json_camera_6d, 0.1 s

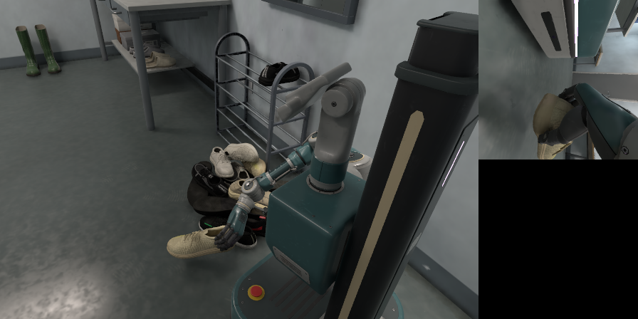R -66 301 1195, -74 63 24, 14 49 -86, 67, tips 25 -2 125, 21 81 127, 4 79 127, -13 76 123, -28 75 109. Base. Camera 1057, 2 -82 -57
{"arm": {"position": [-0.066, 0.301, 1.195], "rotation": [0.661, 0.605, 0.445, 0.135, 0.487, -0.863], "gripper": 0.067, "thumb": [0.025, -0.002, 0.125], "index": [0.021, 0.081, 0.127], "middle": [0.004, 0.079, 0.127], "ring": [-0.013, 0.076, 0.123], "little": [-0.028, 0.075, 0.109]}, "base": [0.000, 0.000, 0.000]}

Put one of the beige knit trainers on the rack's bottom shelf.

{"arm": {"position": [-0.066, 0.300, 1.194], "rotation": [0.656, 0.608, 0.447, 0.136, 0.488, -0.862], "gripper": 0.052, "thumb": [0.018, 0.034, 0.124], "index": [0.021, 0.064, 0.126], "middle": [0.005, 0.069, 0.125], "ring": [-0.012, 0.067, 0.121], "little": [-0.027, 0.076, 0.109]}, "base": [0.002, 0.004, -0.003]}
